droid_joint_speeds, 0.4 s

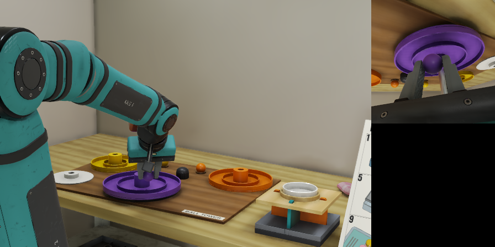R joints -31 -20 131 28 41 -49, 435 311 83, 26 53 -81, -90 44 0, 29. Camera -343 -861 507, 59 78 -21, 80 -61 1

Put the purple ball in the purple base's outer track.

[-0.01, 0.00, 0.00, 0.00, -0.01, 0.01, 0.76]
